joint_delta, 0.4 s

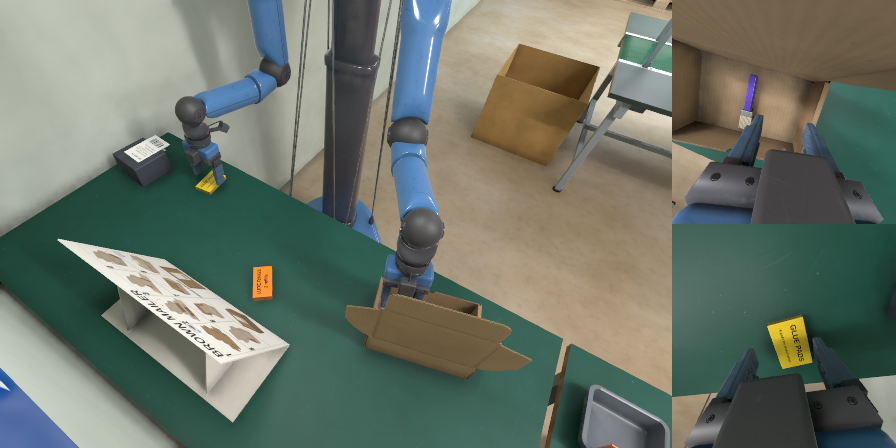R joints 17 -13 112 1 -98 -7, 347 -292 52, 2 1 -100, -16 -99 -1, 79. L joints 17 21 82 1 -92 -9, 581 366 111, 17 4 -98, 14 -99 -1, 57. Torso joints 759. Base. Camera 991 328 841, -60 -18 -78, -35 94 5

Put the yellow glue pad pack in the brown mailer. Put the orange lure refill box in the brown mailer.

R523489493492505486501 L375473531466493673514 B500500500
